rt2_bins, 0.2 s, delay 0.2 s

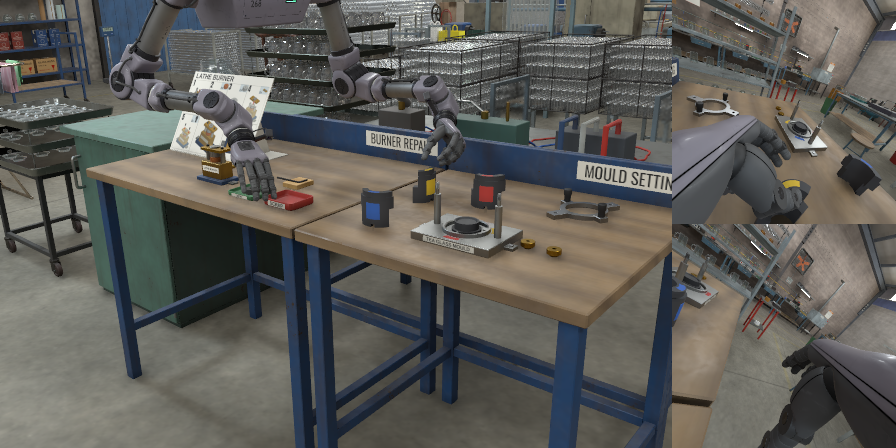R 282 -264 92, 26 -14 -95, 87 -40 30, 96, tips 15 -12 123, 26 105 124, 5 106 125, -16 106 122, -40 102 103. L 454 184 113, -7 -82 -57, -100 9 0, 38, tips 15 -20 125, 23 -73 125, 5 -73 126, -11 -40 66, -27 -38 60. Base. Camera 1437 -1259 552, -64 69 -33, 74 67 -4

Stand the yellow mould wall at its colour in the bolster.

0 128 128 128 128 128 128 0 128 128 128 128 128 128 128 128 128 128 128 128 128 128 128 128 126 118 128 128 128 156 128 128 128 128 128 128 128 128 128 128 128 128 128 128 128 128 128 128
